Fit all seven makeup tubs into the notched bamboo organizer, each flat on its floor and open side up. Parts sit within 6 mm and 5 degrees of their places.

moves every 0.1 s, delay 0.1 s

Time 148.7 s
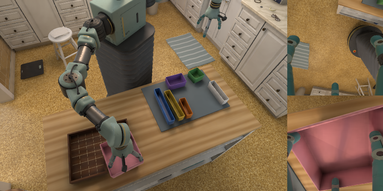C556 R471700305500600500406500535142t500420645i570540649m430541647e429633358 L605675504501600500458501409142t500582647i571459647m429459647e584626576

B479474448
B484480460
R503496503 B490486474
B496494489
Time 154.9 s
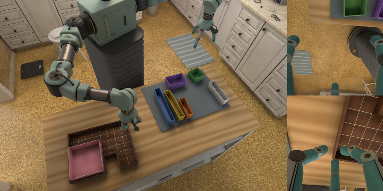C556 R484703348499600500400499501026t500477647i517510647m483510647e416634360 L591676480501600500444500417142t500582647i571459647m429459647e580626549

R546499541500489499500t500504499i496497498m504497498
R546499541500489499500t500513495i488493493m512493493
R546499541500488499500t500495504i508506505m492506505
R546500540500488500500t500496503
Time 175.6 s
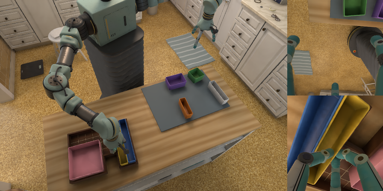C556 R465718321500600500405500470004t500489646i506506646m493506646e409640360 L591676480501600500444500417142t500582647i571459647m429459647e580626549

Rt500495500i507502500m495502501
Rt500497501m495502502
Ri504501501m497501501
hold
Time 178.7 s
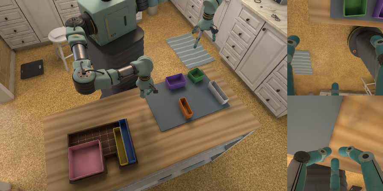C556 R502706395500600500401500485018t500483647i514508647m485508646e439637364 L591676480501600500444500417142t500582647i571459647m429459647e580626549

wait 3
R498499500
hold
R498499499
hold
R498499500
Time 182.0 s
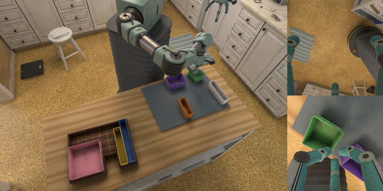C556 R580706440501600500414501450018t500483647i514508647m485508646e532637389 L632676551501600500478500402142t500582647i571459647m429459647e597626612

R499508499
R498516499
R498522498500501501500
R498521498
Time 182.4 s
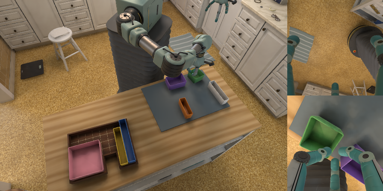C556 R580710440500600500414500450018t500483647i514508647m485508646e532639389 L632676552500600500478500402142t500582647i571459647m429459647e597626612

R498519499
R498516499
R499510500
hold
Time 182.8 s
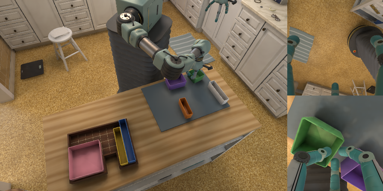C556 R579717439499600500413500450018t500483647i514508647m485508646e533643389 L632676552501600500478500402142t500582647i571459647m429459647e597626612

R498500500
hold
hold
Rt500504500i496498500m503498500
Rt500505500m504498500
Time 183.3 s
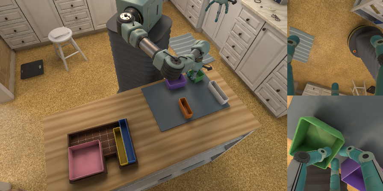C556 R579718440500600500413500450018t500483647i514508647m485508646e532644389 L632676552501600500478500402142t500582647i571459647m429459647e597626612

Rt500505500i495497500m504498500
Rt500505500i495497500m504498500
Rt500505500i495497500m504498500
Rt500500499i495497500m504498500
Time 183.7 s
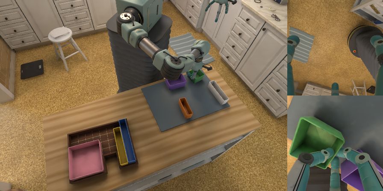C556 R579717440500600500413500450007t500489647i509505647m490506647e532644389 L632676552501600500478500402142t500582647i571459647m429459647e597626612

Rt500499499i495497499m505497500
Ri498498498m505497499
Rt500508497i490494494m508495495
Rt500521488i475485480m523486481
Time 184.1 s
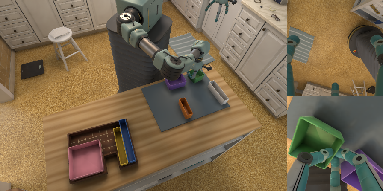C556 R579717439500600500413500450004t500487647i507504648m493504648e532644389 L632676552501600500478500402142t500582647i571459647m429459647e597626612

Rt500532479i464479464m534480465
Rt500533475i462478458m536479460
R499497500
R499485500m535479461
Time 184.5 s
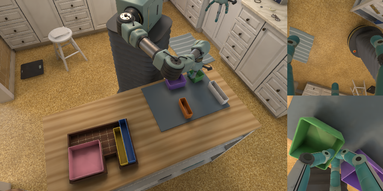C556 R579718440500600500413500450000t500491646i505503646m495503645e532644389 L632676552501600500478500402142t500582647i571459647m429459647e597626612

R499472500t500531476
R499462499
R498459497500501500500
R494463488500506500500
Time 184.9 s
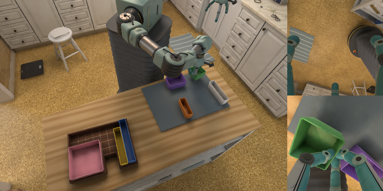C556 R580708439500600500413500451000t500491645i505503646m495504645e532639389 L632676552501600500478500402142t500582647i571459647m429459647e597626612

R491469477500512500500
R487480463500518500500
R484489452500520500500
R481496445500521500500
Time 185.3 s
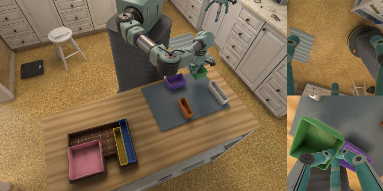C556 R577698430500600500406500465000t500491645i505503646m495504645e526632384 L632676552501600500478500402142t500582647i571459647m429459647e597626612

R480498441500521500500
R479499440500521500500
R479499439500521500500
R479500439500520500500
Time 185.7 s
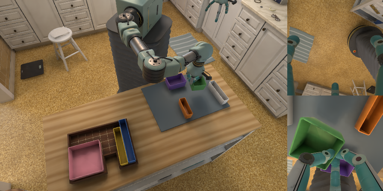C556 R570698409500600500400500491000t500491645i505503646m495504645e511632376 L632676551501600500478500402142t500582647i571459647m429459647e597626612

R480499439499520500500
R480499440499520500500
R480499440499521500500
R480500440500521500500
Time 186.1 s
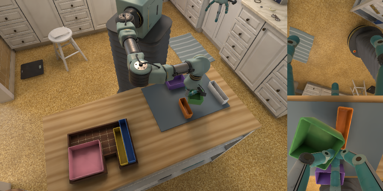C556 R563698387500600500401500516000t500491645i505503646m495504645e496633371 L632676551501600500478500402142t500582647i571459647m429459647e597626612

R480500440500520500500
R480499440499520500500
R480499440499520500500
R480499440499520499500
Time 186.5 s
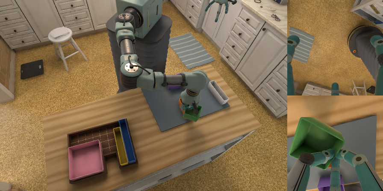C556 R556698365499600501409499541000t500491645i505503646m495504645e487633369 L632676551501600500478500402142t500582647i571459647m429459647e597626612

R480499441499520499500
R482499448499518500500
R485499458499515500500
R490499471499510500500
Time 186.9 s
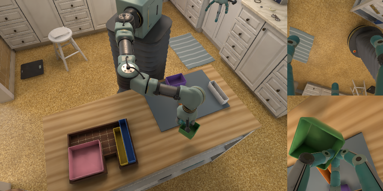C556 R550699344500600501422499562000t500491645i505503646m495504645e484634369 L632676551501600500478500402142t500582647i571459647m429459647e597626612

R493499482499507500500
R497498492
hold
hold
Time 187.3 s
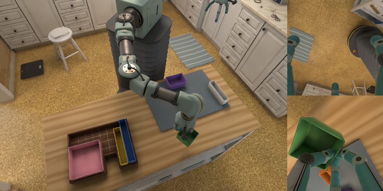C556 R548699337500600500427500568000t500491645i505503646m495504645e485634369 L632676551501600500478500402142t500582647i571459647m429459647e597626612

hold
hold
hold
R499498502
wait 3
B500500499
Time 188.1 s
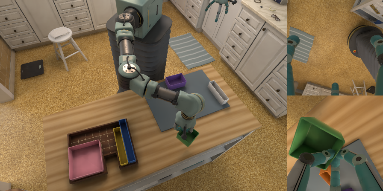C556 R548699337500600500427500568000t500491645i505503646m495504645e485634369 L632676551501600500478500402142t500582647i571459647m429459647e597626612

B500500493
B500500480
B500500466
B501500453
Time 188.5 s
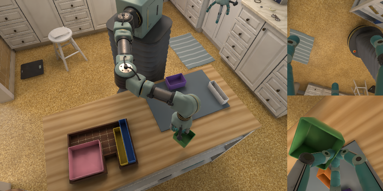C556 R541698335500600500430500571000t500491645i505503646m495504645e481634369 L633676546501600500474500403142t500582647i571459647m429459647e599626610

B501500442
B500500434
B500500429
B501500426
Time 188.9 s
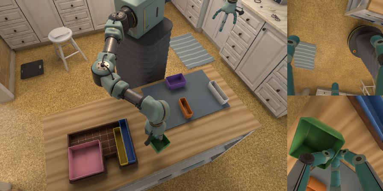C556 R509699329500600500443500582000t500491645i505503646m495504645e457634373 L637676520500600500457500410142t500582647i571459647m429459647e614626590

B501500427
B500500431
B500500438
B501500448
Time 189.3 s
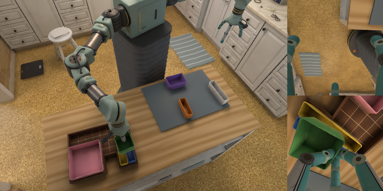C556 R469699329500600500462500593000t500491645i505503646m495504645e428634383 L635676488501600500439500421142t500582647i571459647m429459647e628626562

B501500460
B500500473
B500500487
R501498502
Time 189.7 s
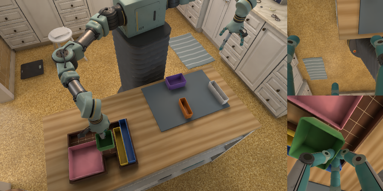C556 R450699333500600500472500596000t500491645i505503646m495504645e413634392 L632676473501600500431500428142t500582647i571459647m429459647e633626544

hold
hold
hold
hold
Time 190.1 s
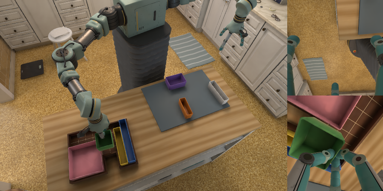C556 R450699333500600500473500596000t500491645i505503646m495504645e412634392 L632676473501600500431500428142t500582647i571459647m429459647e634626543

R501505501
R503512502499499500500
R504516502498499500500
R503516502
R501517501
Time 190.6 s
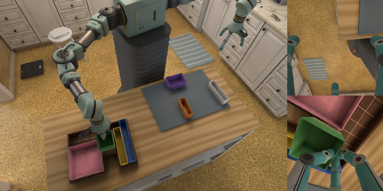C556 R451702333500600499472501596000t500491645i505503646m495504645e412636392 L632676473501600500431500428142t500582647i571459647m429459647e634626543

R500519501
R499521501
R499522501
R500520501
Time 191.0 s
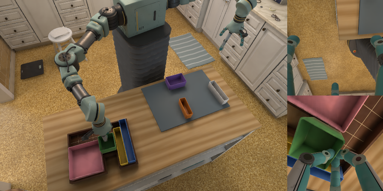C556 R451710333500600499472501596000t500491645i505503646m495504645e413640392 L632676473501600500431500428142t500582647i571459647m429459647e634626543

R500516501
R500512501
R500510501
hold
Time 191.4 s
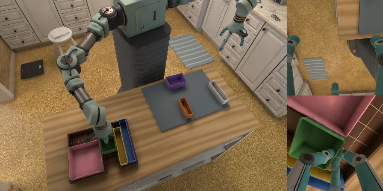C556 R451717333500600499472501596000t500491645i505503646m495504645e414643392 L632676473501600500431500428142t500582647i571459647m429459647e634626543

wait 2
R499499502t500525483i469482471m529483473
Rt500509496i488493493m511493493
Rt500499500i501500500m499500500
Rt500498500i502501500m499501500
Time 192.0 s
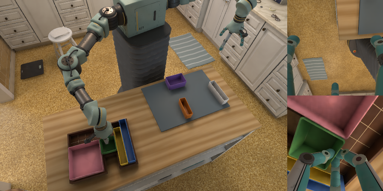C556 R452718333500600498472502596000t500490646i505504647m494504646e414644392 L632676473501600500431500428142t500582647i571459647m429459647e634626543

Rt500498499i502501499m498501499
Rt500497499i503501499m497501499
R500499501t500493500i507503500m494503500
Ri507503501m494503501
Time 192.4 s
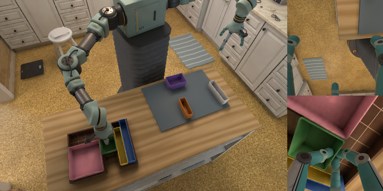C556 R451719333500600498472501596007t500486646i508506646m491506645e414644392 L632676473501600500431500428142t500582647i571459647m429459647e634626543

Rt500498501
Ri503501500
Rm498500500
Rm499500500
hold
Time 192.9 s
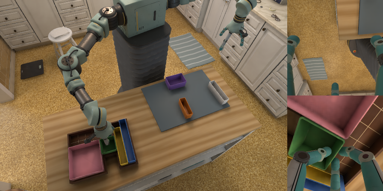C556 R452719333500600498472501596018t500483647i515508647m486508646e414644392 L632676473501600500431500428142t500582647i571459647m429459647e634626543

hold
R500485501
R501472502500498500500
R509463505500493500500
R519464510500488500500
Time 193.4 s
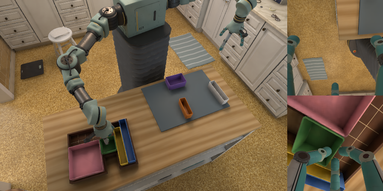C556 R452716333500600498472501596018t500483647i515508646m486508646e414642392 L632676473501600500431500428142t500582647i571459647m429459647e634626543

R528472514500483500500
R534482516500480501500
R540490518501478501500
R545494521501478500500
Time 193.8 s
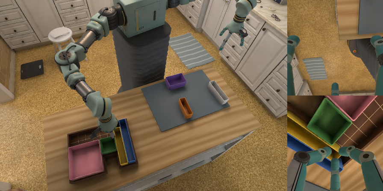C556 R460704337500600498454502589018t500483647i515508646m486508646e415637391 L632676473501600500431500428142t500582647i571459647m429459647e634626543

R550497523501478500500
R554499525500478500500
R556499526500478500500
R556499526500478500500
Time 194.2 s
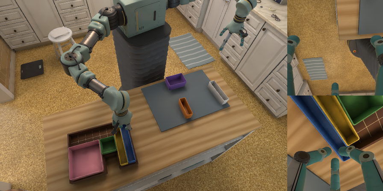C556 R478703344500600499431500572018t500483647i515508646m486508646e423636388 L632676473501600500431500428142t500582647i571459647m429459647e634626543

R556499525501478500500
R556499525501478500500
R555499525500479500500
R555499526500479499500
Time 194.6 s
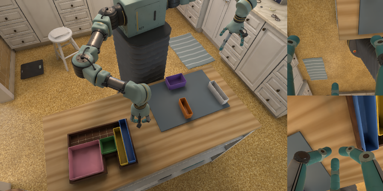C556 R499703353499600499414500550018t500483647i515508646m486508646e436635385 L632676473501600500431500428142t500582647i571459647m429459647e634626543

R555500526500478499500
R555500526501478499500
R555500525501478500500
R555499525500478500500
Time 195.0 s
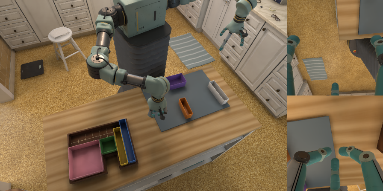C556 R520704362500600499403500525018t500483647i515508646m486508646e452635384 L632676473501600500431500428142t500582647i571459647m429459647e634626543

R555499525500478500500
R554500525500478500500
R552502524500479499500
R548505522500480499500
